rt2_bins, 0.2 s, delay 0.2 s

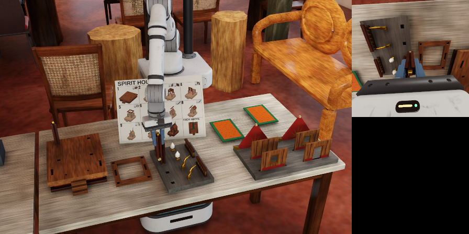R 586 -186 168, 1 0 -100, 5 -100 0, 21. Base. Camera 1901 -465 1105, -82 22 -52, 27 96 -2

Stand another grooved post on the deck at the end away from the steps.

0 102 102 130 128 128 128 253 128 128 128
